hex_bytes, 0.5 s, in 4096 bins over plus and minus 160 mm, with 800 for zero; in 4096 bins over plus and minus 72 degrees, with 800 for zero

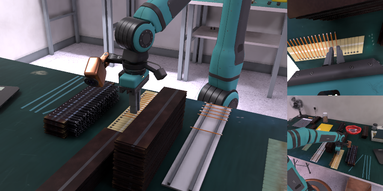R -21 436 747, 0 100 0, -36 0 -93, 10. Camera 470, 1 47 88, 100 -1 0

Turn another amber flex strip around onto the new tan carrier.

A6659D6117FF7FA33DE88
